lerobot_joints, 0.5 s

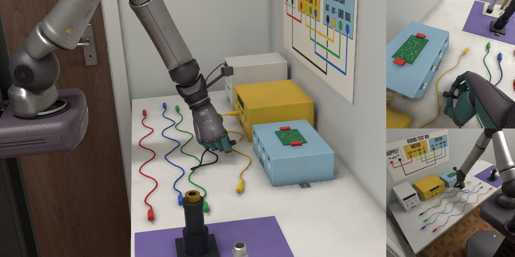R joints 16 44 29 117 90 -35 7, 521 20 33, 42 37 -83, 0 -91 -41, 2, tips 18 34 106, 19 58 108, 6 45 63, -10 43 56, -22 42 51. Torso joints 685. Base. Camera 343 -1234 608, 6 92 -38, 99 -10 -7
{"j1.pos": 16.5, "j2.pos": 44.4, "j3.pos": 28.6, "j4.pos": 116.7, "j5.pos": 90.3, "j6.pos": -34.7, "j7.pos": 6.9, "grip.pos": 3, "thumb_x.pos": 17.7, "thumb_y.pos": 34.0, "thumb_z.pos": 105.9, "index_x.pos": 18.9, "index_y.pos": 57.9, "index_z.pos": 108.0, "middle_x.pos": 6.4, "middle_y.pos": 45.0, "middle_z.pos": 62.8, "ring_x.pos": -10.1, "ring_y.pos": 43.3, "ring_z.pos": 55.9, "little_x.pos": -21.8, "little_y.pos": 41.7, "little_z.pos": 50.8, "t1.pos": 684.9, "forward.pos": 0.0, "left.pos": 0.0, "turn_left.pos": 0.0}

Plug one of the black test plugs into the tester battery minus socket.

{"j1.pos": 16.4, "j2.pos": 48.1, "j3.pos": 30.1, "j4.pos": 108.1, "j5.pos": 99.4, "j6.pos": -38.4, "j7.pos": -1.8, "grip.pos": 0, "thumb_x.pos": 17.9, "thumb_y.pos": 36.7, "thumb_z.pos": 104.1, "index_x.pos": 19.5, "index_y.pos": 53.6, "index_z.pos": 105.9, "middle_x.pos": 6.5, "middle_y.pos": 44.2, "middle_z.pos": 63.5, "ring_x.pos": -10.2, "ring_y.pos": 43.6, "ring_z.pos": 55.7, "little_x.pos": -21.3, "little_y.pos": 41.4, "little_z.pos": 51.5, "t1.pos": 684.9, "forward.pos": 0.1, "left.pos": 0.1, "turn_left.pos": 0.0}
